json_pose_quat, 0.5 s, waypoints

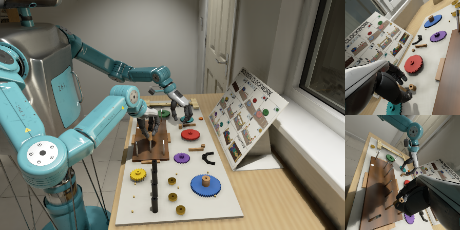R 437 -112 109, 2 3 -100, 64 77 4, 6, tips 15 36 124, 24 57 125, 6 58 125. L 573 91 56, 0 0 -100, -87 50 0, 29, tips 15 -25 125, 24 -69 126, 6 -69 125. Base. Camera 480 -863 564, 5 89 -45, 100 -6 -1
{"right": {"position": [0.437, -0.112, 0.109], "rotation": [0.006, 0.338, 0.941, 0.019], "gripper": 0.006, "thumb": [0.015, 0.036, 0.124], "index": [0.024, 0.057, 0.125], "middle": [0.006, 0.058, 0.125]}, "left": {"position": [0.573, 0.091, 0.056], "rotation": [0.002, -0.502, 0.865, 0.001], "gripper": 0.029, "thumb": [0.015, -0.025, 0.125], "index": [0.024, -0.069, 0.126], "middle": [0.006, -0.069, 0.125]}, "base": [0.000, 0.000, 0.000]}

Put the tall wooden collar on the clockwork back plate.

{"right": {"position": [0.437, -0.112, 0.100], "gripper": 0.000, "thumb": [0.017, 0.050, 0.119], "index": [0.022, 0.048, 0.122], "middle": [0.005, 0.051, 0.121]}, "left": {"position": [0.571, 0.086, 0.045], "rotation": [-0.003, -0.502, 0.865, 0.000], "index": [0.024, -0.068, 0.126]}}
